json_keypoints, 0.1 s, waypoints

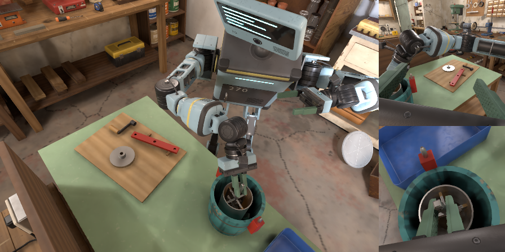R 685 -31 1040, 57 30 -77, 46 -89 0, 14. L 395 92 1193, 29 -95 -9, -93 -26 -27, 110. Base. Camera 1028 -171 1714, -65 -8 -75, -18 98 5
{"right": {"points": [616.1, -67.1, 1131.6, 676.8, -16.5, 1039.7, 692.4, -46.2, 1039.8]}, "left": {"points": [360.1, 206.4, 1203.2, 335.1, 75.2, 1175.1, 455.6, 109.2, 1209.9]}, "base": [0.0, 0.0, 0.000]}

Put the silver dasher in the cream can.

{"right": {"points": [616.2, -66.0, 1130.8, 671.2, -5.1, 1038.7, 697.9, -56.0, 1038.9]}, "left": {"points": [360.3, 206.4, 1203.3, 335.3, 75.3, 1175.1, 455.9, 109.3, 1209.9]}, "base": [0.0, -0.3, 0.000]}
